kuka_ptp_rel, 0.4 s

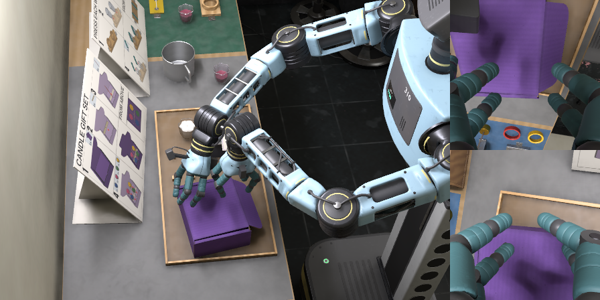R joints 69 11 -84 53 -100 44 -58, 649 19 125, 37 46 -81, 20 -89 -42, 24, tips 19 -20 131, 19 20 131, -19 50 132, -19 -20 131. L joints 72 14 -77 77 68 -93 68, 522 31 174, 5 1 -100, -99 -15 -6, 52, tips 19 34 131, 19 -34 131, -19 -34 131, -19 34 131. Torso joints 793. Base. Camera 722 1072 1663, -10 -61 -79, -99 13 2

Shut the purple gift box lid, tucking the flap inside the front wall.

R: PTP_REL {A1 0.66, A2 0.51, A3 0.00, A4 1.10, A5 -0.15, A6 0.57, A7 0.83}
R: SET_middle({middle_x 0.0, middle_y -38.5, middle_z 2.5})
L: PTP_REL {A1 -0.05, A2 0.15, A3 -0.01, A4 0.41, A5 -0.05, A6 -0.04, A7 0.25}
L: GRIP(52.0)
